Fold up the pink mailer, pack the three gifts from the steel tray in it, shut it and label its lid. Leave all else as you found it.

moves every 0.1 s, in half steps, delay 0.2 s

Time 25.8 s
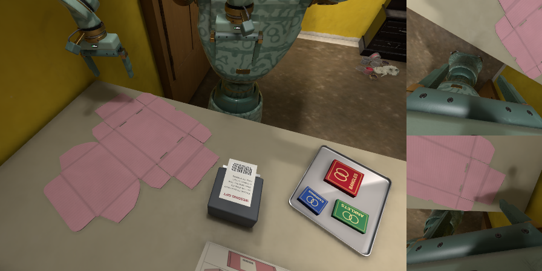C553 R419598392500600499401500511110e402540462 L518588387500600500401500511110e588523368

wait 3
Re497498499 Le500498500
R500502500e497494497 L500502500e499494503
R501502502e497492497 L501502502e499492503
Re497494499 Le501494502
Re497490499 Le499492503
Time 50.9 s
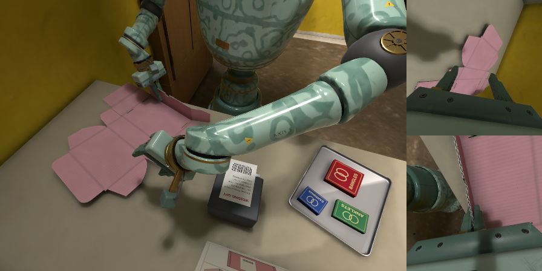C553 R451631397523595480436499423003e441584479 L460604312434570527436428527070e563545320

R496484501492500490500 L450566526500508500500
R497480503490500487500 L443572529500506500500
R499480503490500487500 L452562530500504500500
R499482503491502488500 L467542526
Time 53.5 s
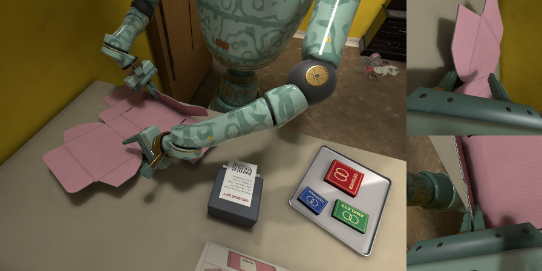C553 R450629396546589500439531427003e434578467 L440622332413546519474425561056e554570337

R501508502519494495500 L532454532452554553500
R501502502511496496500 L536462542449558544485
L538474547446558537500
L538486547445554530490e503494490
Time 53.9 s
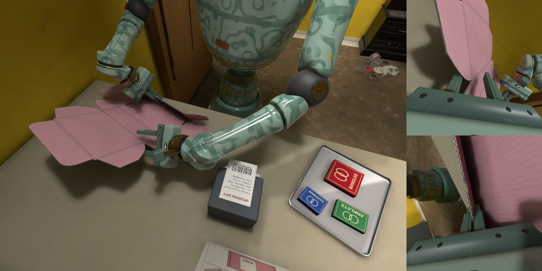C553 R450631396552585514444546431003e433576458 L447613338412523541526451583030e558579346

R500502500503500501500 L535508540451544517500e505490485
L530528531455536505494
R499500498498500505500 L520540518467524494500
R499500498494502507500 L509542512480514488485
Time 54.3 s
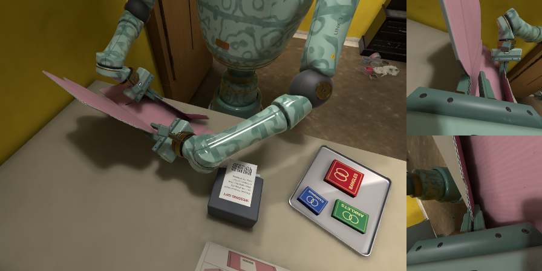C553 R450631396552584516445547431003e433576457 L454614346425531558558489581015e559577343

R500500500492502507500 L498526505490506491500
R501500504495498509500 L493512494
R501502504494498511500 L496508495
R502502506491498514500e510512524 L497506497
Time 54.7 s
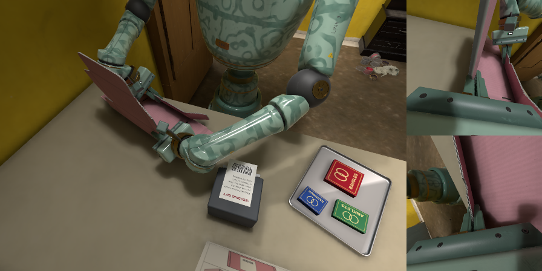C553 R450631395549587510442540429003e433577461 L455620347430539560563493577002e556577343

R503502507480498521500
R505502507472498528500 L499504498
R505502507471498529500 L499506498
R503502507475498525500
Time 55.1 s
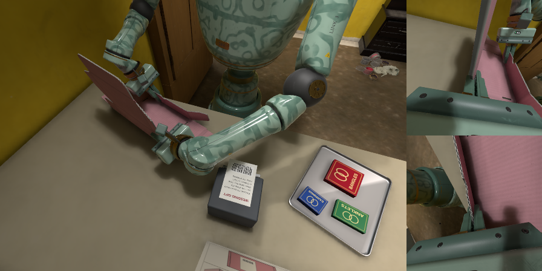C553 R451631396536593495437520425003e436580470 L454620347430538561563492577002e555577343

R502502506486498514500 L499504498
hold
hold
R501502502503498501540 L501508497
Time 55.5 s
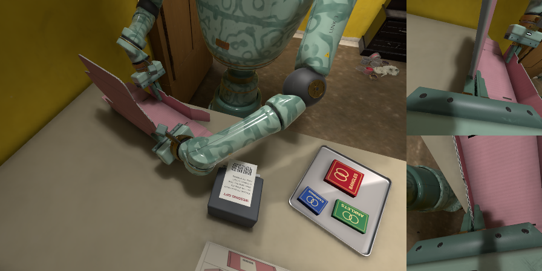C553 R451631397525595482436503423003e438582478 L454621347430539560563492577002e555577344

R501498502501498502540 L501514497
R500474500499500503533 L499514498
R494444500495502504529 L500510500
R475426503491504506500e474478515
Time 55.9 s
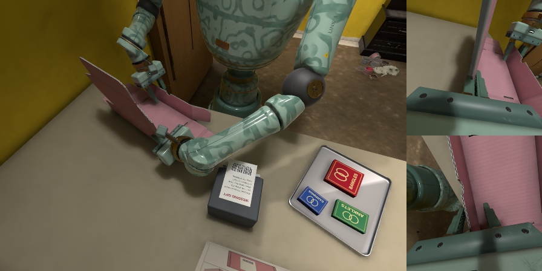C553 R451629397525595482436502423043e437582478 L454623346430539560563493577002e554577344

R454424509488504507500e469474525
R422452520488504507500e473472541
R393484527487504505500e482474552
R379500531487504505500e488476550
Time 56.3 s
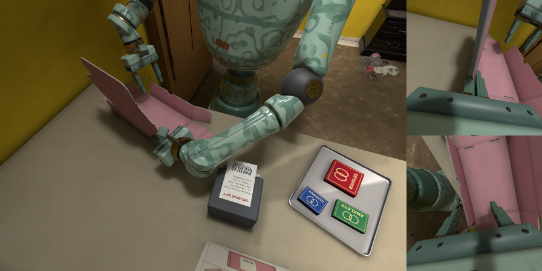C553 R441614399519595474434493425070e431576484 L454623346430538560563493577002e554577344

R380504522487504505500e490482534
R386506489483504500500e494496496
R399514456480506493500e499510460
R441536444479506489500 L500506500
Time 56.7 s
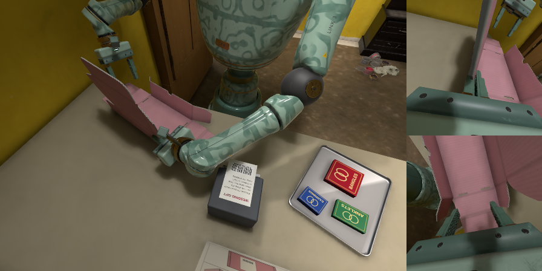C553 R415615402516591463432483428070e429573490 L454623347430538560563493578002e554577344

R483556446480504488500
R511556461486502491500
R522542479491502493500
R518524491
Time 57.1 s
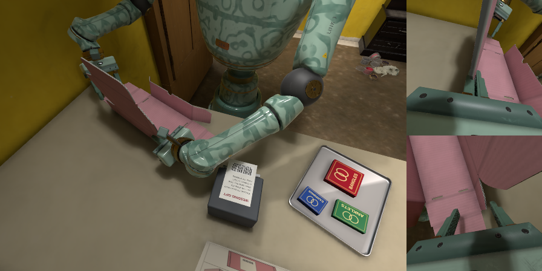C553 R408624391523584450429480433070e433578480 L454623346430538560563493577002e554577344

hold
hold
hold
R517496517500498500500
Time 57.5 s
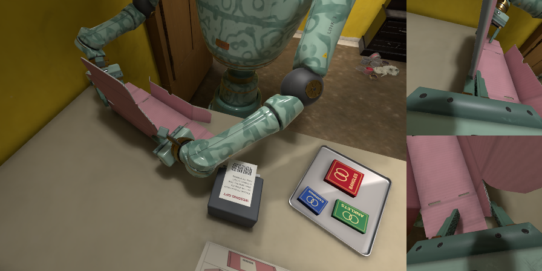C553 R410628390523582449428479434070e435579480 L454623346430538560563493577002e554577344

R536492531500498500496
R544492530501498502500
R543494517504500505496
R546498503510500513500
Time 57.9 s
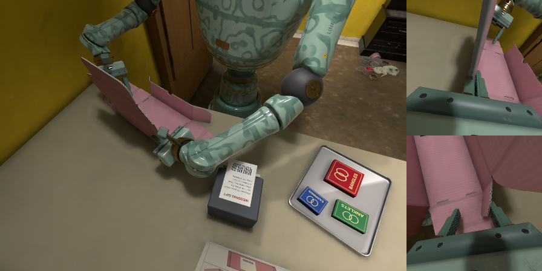C553 R416626395523583449429479433066e436580487 L454623347430538560563493577002e554577344

R549500494513500521500e518514497
R545500484515502526500
R540502476517502532500
R532502462513502533500
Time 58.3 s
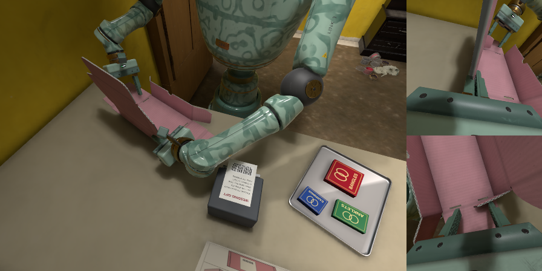C553 R426626394510590457432475432062e440582487 L454623347430538561563493577002e554577344

R522502453511502532500
R511502446507502528500
R498502447503502518500
R491504456500500511500
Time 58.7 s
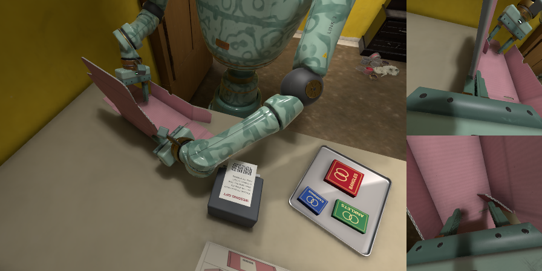C553 R431627385488593464437465431062e444586475 L454623347430538561563493577002e554577344

R488502470
R493500483
hold
hold
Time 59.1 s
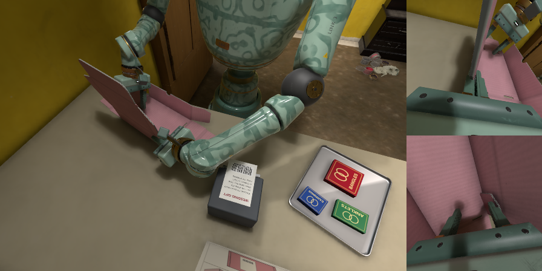C553 R429628378483592465438462431062e444586468 L454623346429538559561493579002e554577344

R502496499499498498478
R503478512500498494500
R505454530499498487460
R513440559502498482472
R523440581504496477500
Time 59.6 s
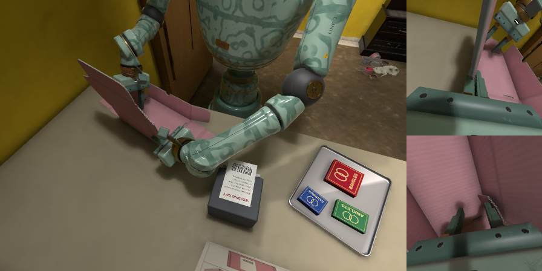C553 R430624380486593465438464431025e443585471 L454623346429538559562493578002e554577344

R536460602507494474500e483484582 L501506504496504495500
R546480617508494471500e490480601
R551488624508494471500e493470612
R550498616507494474500e500462610
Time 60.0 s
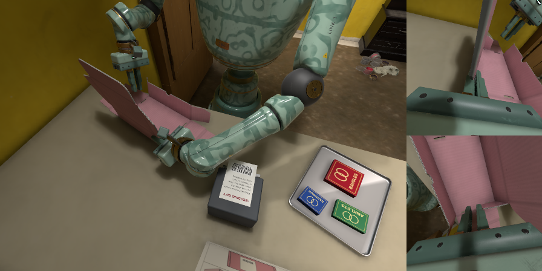C553 R436614398503594467435477428012e439582488 L454623346429538560562493578002e554577344

R538536590506494478500e524478587
R521572558505496485500e543504554
R509584529503498490500e544518524
R495572509e530520501
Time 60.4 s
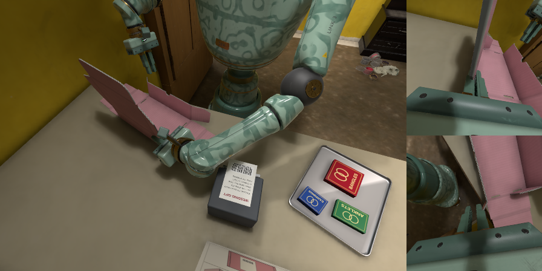C553 R445618419520594472435491425012e444578507 L454623346429538560562493578002e554577344

R457540493e502508482 L501504504
R426512482501500502508e474498467
R433500473e471500460
R460500470500500500525
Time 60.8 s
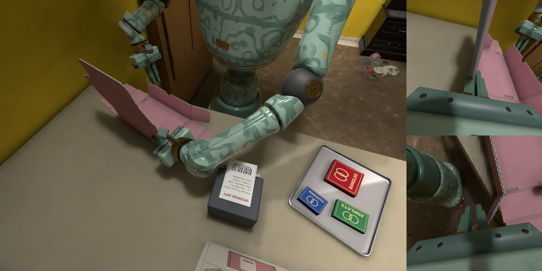C553 R439630420522594472435493424013e445580503 L454623346429538560562493578002e554577344

R485498474
R500498478500500500520
R513500478
R519500473500500500505
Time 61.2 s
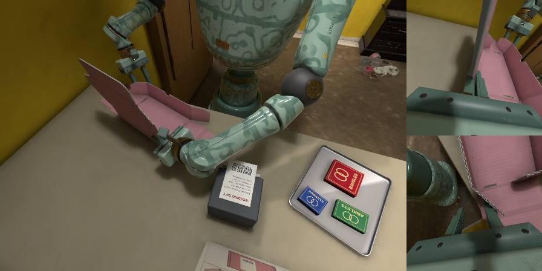C553 R431631414522594473435493424059e442581497 L454623346429538560562493578002e554577344

R525500471
R531500469501500502496
R533500470
R536498471498500501482e518516476
